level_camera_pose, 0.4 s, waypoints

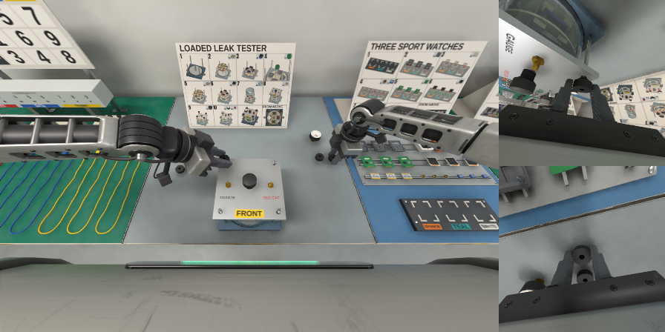R 314 511 356, 0 100 0, 0 0 -100, 29. L -71 377 260, 55 77 31, -50 0 87, 31. Base. Head 0 58. Camera 528, 0 85 53, 100 0 0
R579628339500600500500500400029 L482594315555577531450500587031 B500500500 E500500

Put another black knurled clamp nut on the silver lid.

R579627339500600500500500400019 L482594315555577531450501587039
